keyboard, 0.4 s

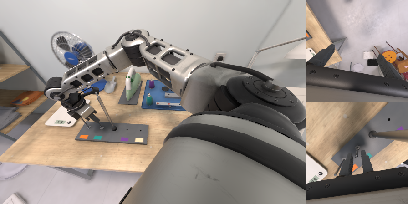R -283 410 293, 10 98 15, 83 0 -55, 22. L -510 126 -139, 0 100 0, -63 0 -78, 110. Base. Head -51 45. Camera 521, 0 71 71, 100 0 0

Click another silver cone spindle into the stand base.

R> a1 r12
